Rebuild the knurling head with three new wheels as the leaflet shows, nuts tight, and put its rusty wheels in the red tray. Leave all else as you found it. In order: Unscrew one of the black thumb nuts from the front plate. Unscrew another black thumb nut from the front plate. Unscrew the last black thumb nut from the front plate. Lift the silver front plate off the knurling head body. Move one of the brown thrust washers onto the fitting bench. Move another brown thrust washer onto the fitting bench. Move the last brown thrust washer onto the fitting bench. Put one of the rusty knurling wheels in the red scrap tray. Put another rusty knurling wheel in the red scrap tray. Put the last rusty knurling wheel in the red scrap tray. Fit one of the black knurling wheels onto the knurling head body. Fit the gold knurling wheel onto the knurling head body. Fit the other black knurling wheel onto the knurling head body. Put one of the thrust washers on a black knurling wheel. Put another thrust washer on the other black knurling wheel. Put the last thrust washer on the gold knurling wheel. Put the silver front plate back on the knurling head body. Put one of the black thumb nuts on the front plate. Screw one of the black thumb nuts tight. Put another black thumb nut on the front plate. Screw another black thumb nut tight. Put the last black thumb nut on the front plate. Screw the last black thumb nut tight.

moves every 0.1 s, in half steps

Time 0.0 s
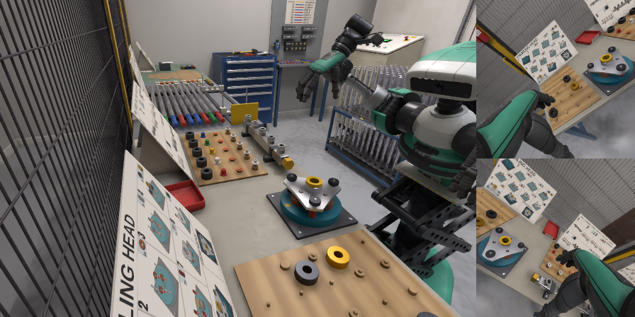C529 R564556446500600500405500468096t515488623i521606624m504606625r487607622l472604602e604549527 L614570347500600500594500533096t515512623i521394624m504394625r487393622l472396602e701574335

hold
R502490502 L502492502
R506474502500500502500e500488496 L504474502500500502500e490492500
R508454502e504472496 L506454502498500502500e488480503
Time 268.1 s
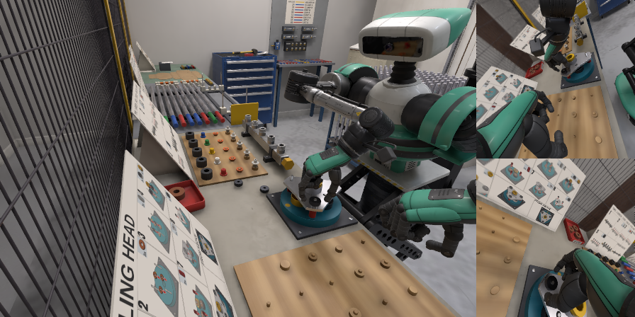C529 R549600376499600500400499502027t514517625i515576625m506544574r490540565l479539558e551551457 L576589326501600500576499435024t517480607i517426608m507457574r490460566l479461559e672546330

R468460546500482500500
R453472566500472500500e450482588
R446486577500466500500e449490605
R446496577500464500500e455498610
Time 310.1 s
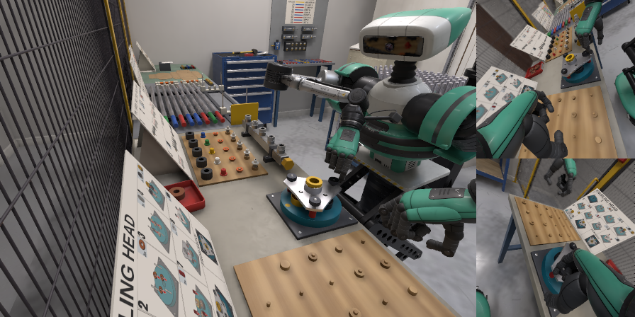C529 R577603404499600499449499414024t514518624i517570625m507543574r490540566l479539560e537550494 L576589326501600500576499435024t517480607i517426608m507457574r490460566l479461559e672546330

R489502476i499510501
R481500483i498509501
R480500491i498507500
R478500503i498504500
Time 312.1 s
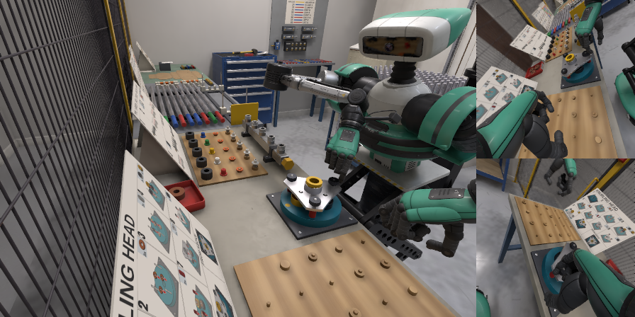C529 R577603404499600499449499414024t514518624i517570625m507543574r490540566l479539560e537551494 L576589326501600500576499435024t517480607i517426608m507457574r490460566l479461559e672546330

R491500474i499510501
R483500483i499509501
R480500491i498507500
R476500503i498506500
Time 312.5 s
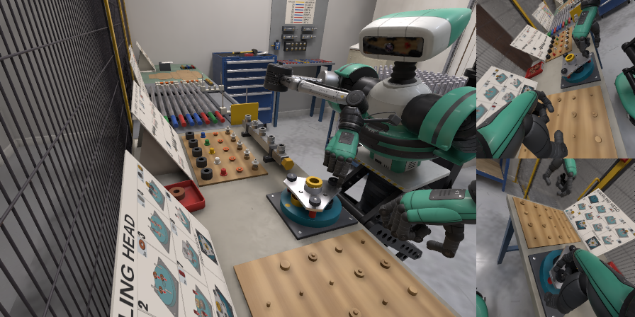C529 R574603401499600499450499414028t514518624i516579626m507543574r490540566l479539560e537551492 L576589326501600500576499435024t517480607i517426608m507457574r490460566l479461559e672546330

R476500511
R477500519i498500500
R479500523i498496500
R485500525i498493500
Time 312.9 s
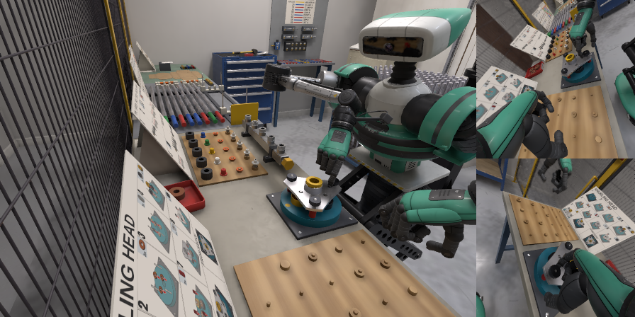C529 R570603404499600499449499414032t514518624i514586626m507543574r490540566l479539560e536552497 L576589326501600500576499435024t517480607i517426608m507457574r490460566l479461559e672546330

R493500524i499490500
R503500522i500489499
R509500520i502488499
R517500513i502488499e502490502
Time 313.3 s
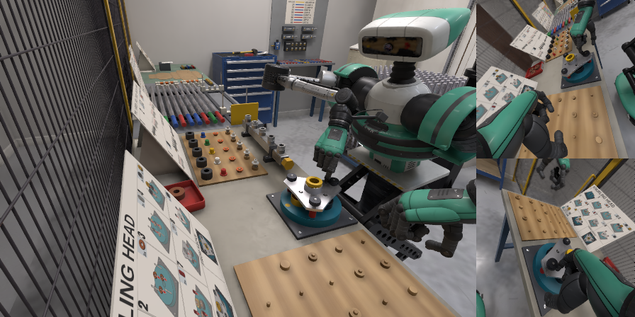C529 R570603408499600499449499414029t514518624i513580625m507543574r490540566l479539560e536552501 L576589326501600500576499435024t517480607i517426608m507457574r490460566l479461559e672546330

R522500509i502489499
R530500501
R534500494i502492500
R535500486i502497500
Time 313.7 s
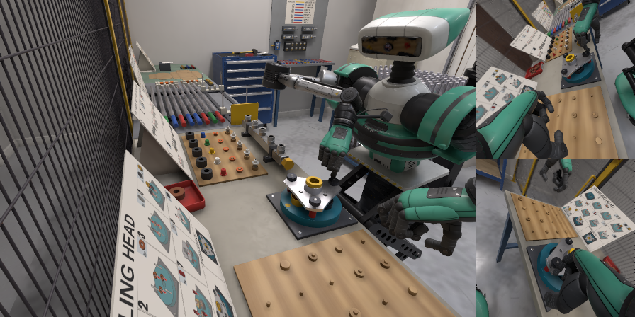C529 R574603408499600499448498414022t514518624i515567624m507543574r490540566l479539560e536551500 L576588327501600500576499435024t517480607i517426608m507457574r490460566l479461559e672546330

R525502481i501503501
R515502475i501506501
R505502474i500508502
R497500476i500509501
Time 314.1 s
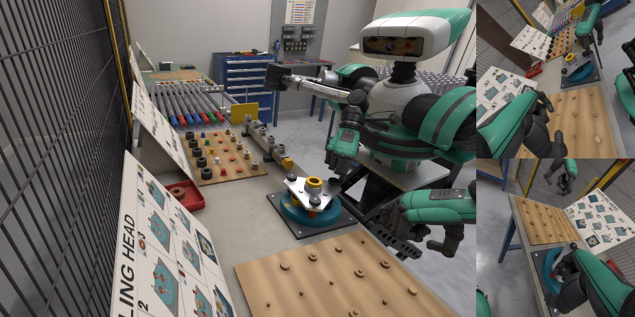C529 R577603404499600499449499414023t514518624i517569625m507543574r490540566l479539560e537551493 L576589326501600500576499435024t517480607i517426608m507457574r490460566l479461559e672546330

R491500478i499510501
R483500483i499509500
R480500491i498507500
R476500503i498506500
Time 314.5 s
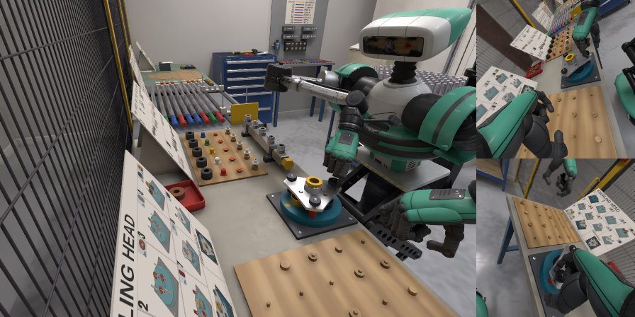C529 R574603401499600499450499414028t514518624i516578625m507543574r490540566l479539560e537551492 L576589326501600500576499435024t517480607i517426608m507457574r490460566l479461559e672546330

R478500511
R485500513i498501500
Ri498497500
Ri498494500
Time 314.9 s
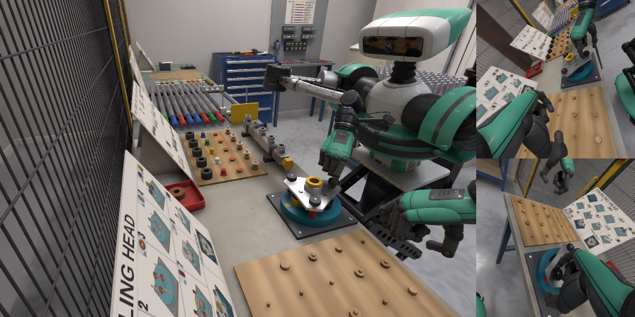C529 R572603402499600499450499414031t514518624i515585626m507543574r490540566l479539560e536552495 L576589326501600500576499435024t517480607i517426608m507457574r490460566l479461559e672546330

Ri499492500
Ri500490500
Ri500489500
Ri500488499
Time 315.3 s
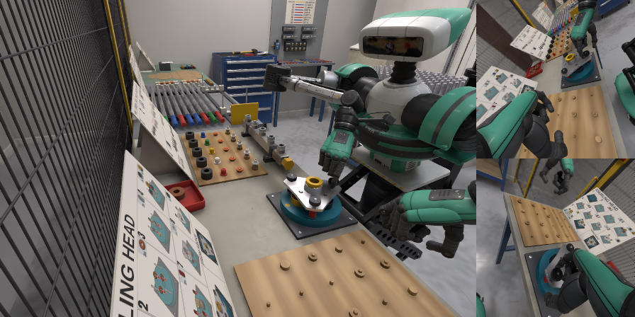C529 R572603402499600499450499414030t514518624i514583626m507543574r490540566l479539560e536552495 L576589326501600500576499435024t517480607i517426608m507457574r490460566l479461559e672546330

Ri500487499
R496500508i501486499
R489500517i501486499
R485500523i501485498
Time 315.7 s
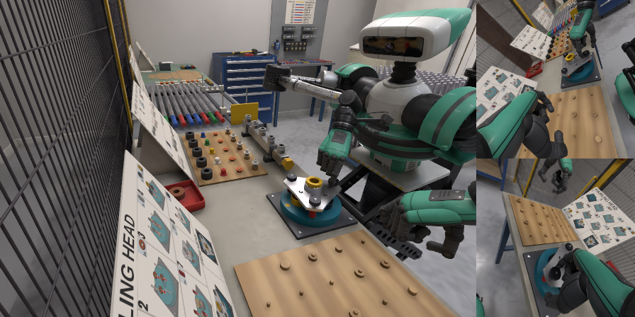C529 R570603403499600499449498414030t514518624i514582626m507543574r490540566l479539560e536552496 L576589326501600500576499435024t517480607i517426608m507457574r490460566l479461559e672546330

R489500527i501484498
R499500526i502484498
R509500524i503486498
R517498517
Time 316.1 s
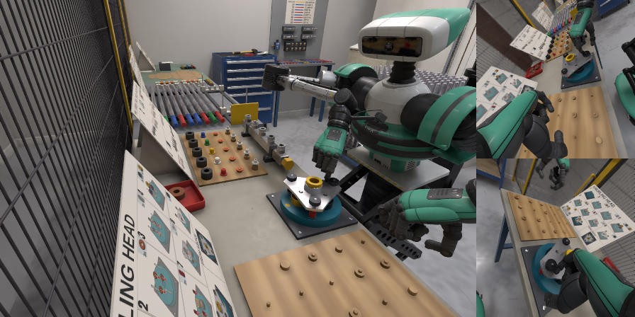C529 R569603407499600499449499414024t514518624i515569624m507543574r490540566l479539560e536552501 L576589326501600500576499435024t517480607i517426608m507457574r490460566l479461559e672546330

R523498511i502493499e502490498
R524498505i501498500
R524500499i501502501
R526502493i500505501
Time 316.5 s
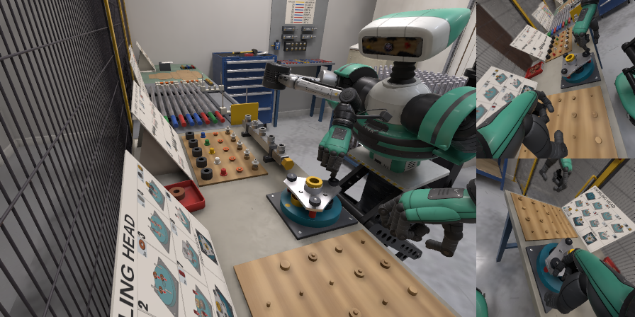C529 R573603408499600499449499414021t514518624i516565624m507543574r490540566l479539560e536551500 L576589326501600500576499435024t517480607i517426608m507457574r490460566l479461559e672546330

R523502487i500507502
R519502481i500510502
R513502475i500511502
R503502472i499513501
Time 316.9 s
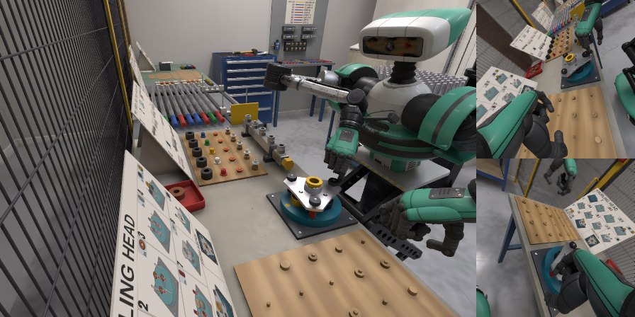C529 R577603405499600499449499414023t514518624i516568625m507543574r490540566l479539560e536551495 L577588326501600500576499435024t517480607i517426608m507457574r490460566l479461559e672546330

R493500472i499513501
R485500479i499513500
R479500487500502500500i498510500
R478500497
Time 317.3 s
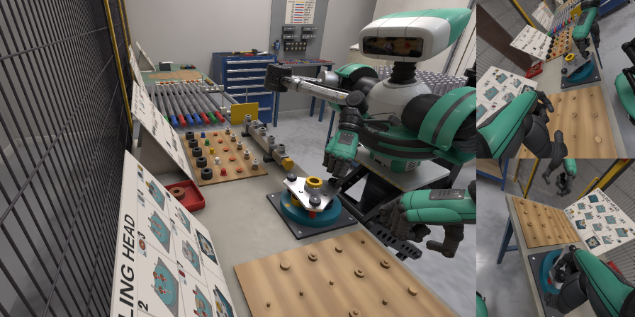C529 R574603401499600499449499414030t514518624i515583625m507543574r490540566l479539560e537551492 L576589326501600500576499435024t517480607i517426608m507457574r490460566l479461559e672546330

R480500507i499499500
R483500515i500494500
R481500519i500492500
R479500523i501491500
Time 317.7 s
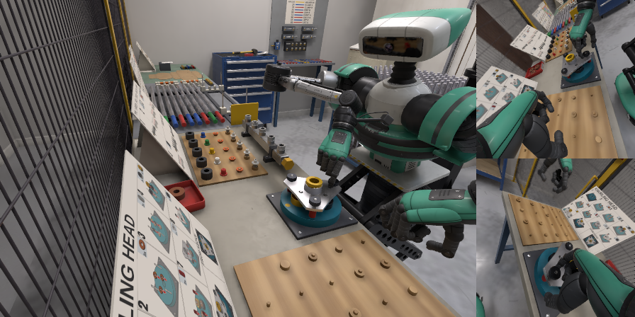C529 R570603403499600499449499414031t514518624i515583626m507543574r490540566l479539560e536552496 L576589326501600500576499435024t517480607i517426608m507457574r490460566l479461559e672546330

R475500525i501489500e498496540
R479498523i501489499
R489498515i501491499
Ri500499500
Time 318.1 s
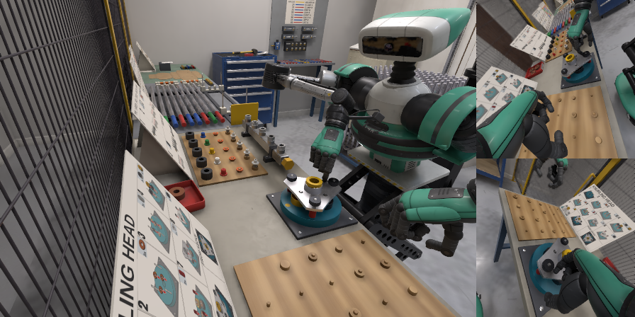C529 R567603407499600499449499414025t514518624i516572625m507543574r490540566l479539560e536552502 L576589326501600500576499435024t517480607i517426608m507457574r490460566l479461559e672546330

Ri499503500
Ri499504500
hold
R504500502
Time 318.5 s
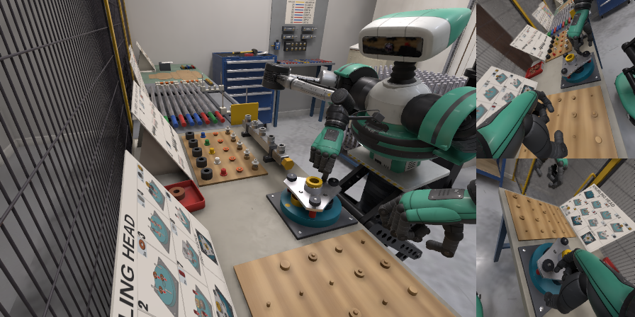C529 R567603407499600499449499414027t514518624i515576625m507543574r490540566l479539560e536552502 L576589326501600500576499435024t517480607i517426608m507457574r490460566l479461559e672546330

R508500504
R512500503
R512498503
R512498505
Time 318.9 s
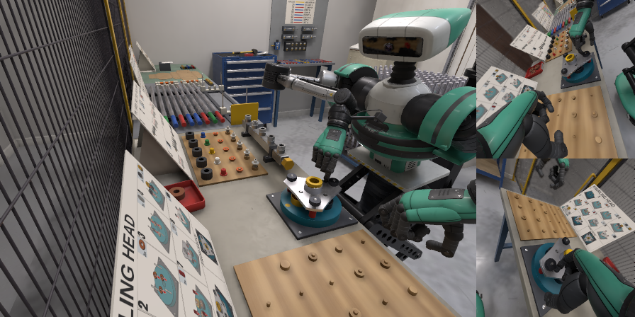C529 R569603407499600499449499414027t514518624i514577625m507543574r490540566l479539560e536552502 L576589326501600500576499435024t517480607i517426608m507457574r490460566l479461559e672546330

R512500505
R512500507
R514500507i502497501
R514500507
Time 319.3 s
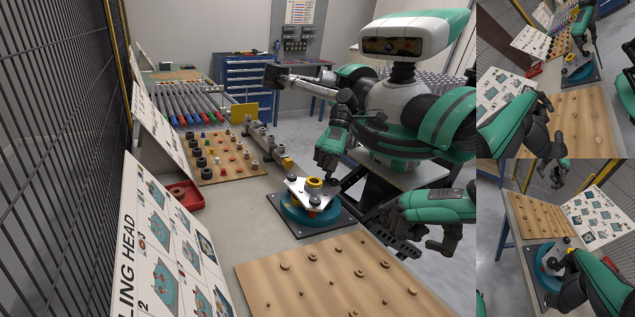C529 R570603409499600499448499414028t514518624i513579625m507543574r490540566l479539560e536552502 L576589326501600500576499435024t517480607i517426608m507457574r490460566l479461559e672546330

R516500505i503496500
R518500503i503495500
R518500499
R518500495
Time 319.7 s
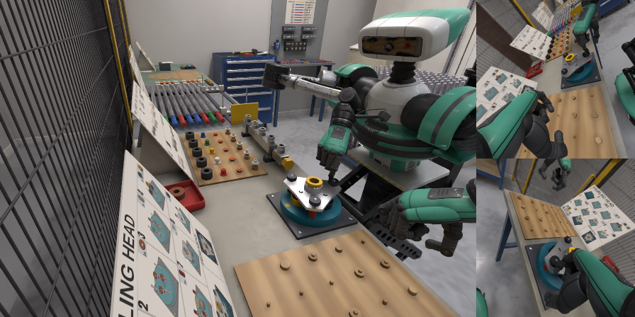C529 R573603410499600499448498415025t514518624i515572625m507543574r490540566l479539560e536551501 L576589326501600500576499435024t517480607i517426608m507457574r490460566l479461559e672546330

R518500493
R516502491i501503500
R512502491i501505500
R510502490i501507500
